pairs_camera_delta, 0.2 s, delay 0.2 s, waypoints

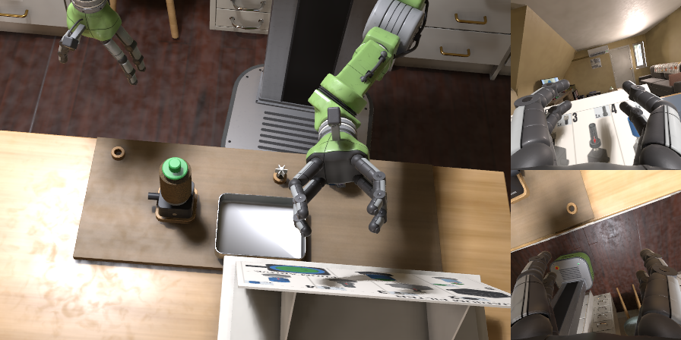R -297 -210 1340, -4 57 82, -94 -30 16, 126, tips 18 -74 147, 18 74 147, -18 74 147, -18 -74 147. L 114 65 950, -8 70 -71, -98 7 18, 78, tips 18 47 147, 18 -47 146, -18 -47 146, -18 47 146. Camera 2021, 7 -52 -85

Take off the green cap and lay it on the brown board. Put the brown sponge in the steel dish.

R: position x=+23 y=+24 z=-23 rotation rx=-6.2 ry=-3.4 rz=-7.1 grip=-25 thumb thumb_x=+0 thumb_y=+9 thumb_z=+3 index index_x=+0 index_y=-14 index_z=+4 middle middle_x=+0 middle_y=-14 middle_z=+4 ring ring_x=+0 ring_y=+14 ring_z=+4 | L: position x=-62 y=-28 z=+19 rotation rx=-5.8 ry=+7.7 rz=+14.0 grip=+1 thumb thumb_x=+0 thumb_y=+0 thumb_z=+0 index index_x=+0 index_y=-1 index_z=+0 middle middle_x=+0 middle_y=-1 middle_z=+0 ring ring_x=+0 ring_y=+1 ring_z=+0
